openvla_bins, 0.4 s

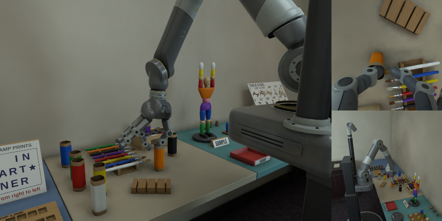R -45 127 875, -9 98 16, -93 -2 -38, 12, tips 0 -19 176, 30 124 157, 0 16 178, -30 124 157. Base. Camera 403, 0 -98 -20

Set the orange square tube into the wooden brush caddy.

128 128 128 128 128 128 0 128 134 128 128 128 128 128 123 128 128 128 128 128 128 128
